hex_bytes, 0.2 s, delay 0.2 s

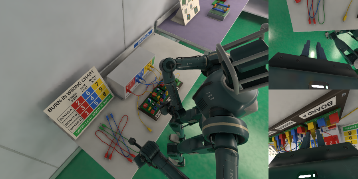R 192 989 554, -46 61 64, -82 -1 -57, 22. L 53 826 153, -6 100 6, 79 1 61, 22. Base. Camera 1055, 1 82 57, 100 -1 0

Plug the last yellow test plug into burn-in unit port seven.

74783968280E8797F0CCF800800800800800800CC0800800800
